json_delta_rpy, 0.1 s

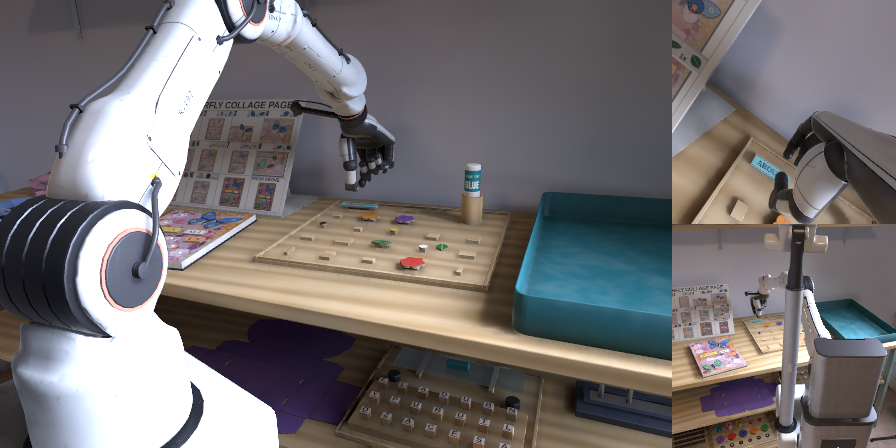R 794 297 56, 0 -1 -100, 94 33 -1, 13, tips 24 42 155, 25 91 157, 9 62 105, -14 57 94, -30 56 85. Base. Camera -88 -465 353, 69 66 -31, 68 -73 -4

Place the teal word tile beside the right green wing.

{"arm": {"position": {"x": 0.9, "y": -0.3, "z": -1.0}}}
